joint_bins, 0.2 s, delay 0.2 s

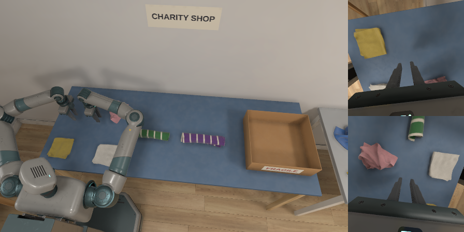R joints 99 15 -84 90 99 -98 -13, 599 -1 976, 0 0 -100, -100 1 0, 29. L joints 104 36 -91 101 102 -95 -24, 599 171 976, 0 0 -100, 100 0 0, 30. Torso joints 598. Base. Camera -119 -625 2245, 53 7 -85, 11 -99 -2

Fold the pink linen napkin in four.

128 128 128 128 128 128 128 57 128 128 128 128 128 128 128 59 128 139 112 128
